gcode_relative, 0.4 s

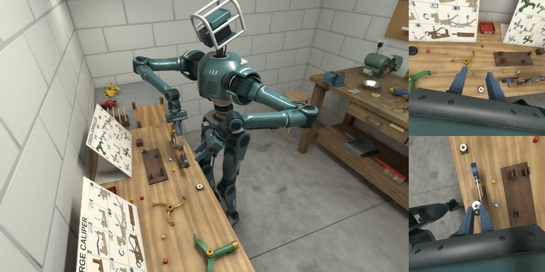R 336 38 188, 9 34 -94, 96 -28 -1, 14. L 424 335 283, 59 -36 -72, -52 -86 0, 41. Base. Camera 822 936 896, -48 -66 -58, -80 60 -2

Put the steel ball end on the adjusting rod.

T1 G91 G1 X-0.7 Y7.6 Z-4.5 A-0.4 B-0.3 C0.0 S0.2
